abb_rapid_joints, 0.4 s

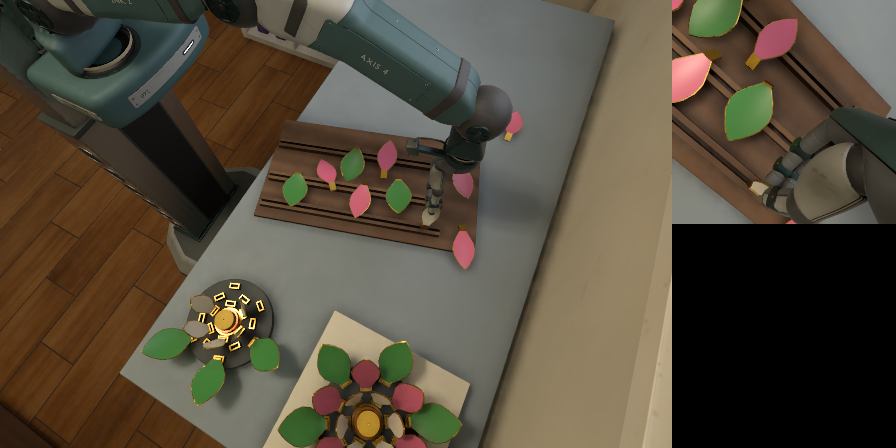R joints -9 72 44 63 -96, 715 70 94, 16 -58 -80, -20 77 -60, 0, tips 16 39 124, 21 53 125, 4 54 125. Torso joints 686. Base. Camera 701 -266 710, -21 32 -92, 89 46 -4
MoveAbsJ [-9.2,72.5,44.5,62.8,-95.8], vmax, fine, tool0;
g_MoveTo 0.0;
Set_thumb [15.6,38.8,123.9];
Set_index [21.2,53.4,125.0];
Set_middle [4.3,54.1,125.4];
Set_torso [686.0];
Set_base [0.0,0.0,0.0];

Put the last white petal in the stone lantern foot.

MoveAbsJ [-9.1,71.0,45.0,63.8,-95.8], vmax, fine, tool0;
Set_thumb [15.5,42.4,122.4];
Set_index [21.1,49.5,123.7];
Set_middle [4.4,51.8,124.5];
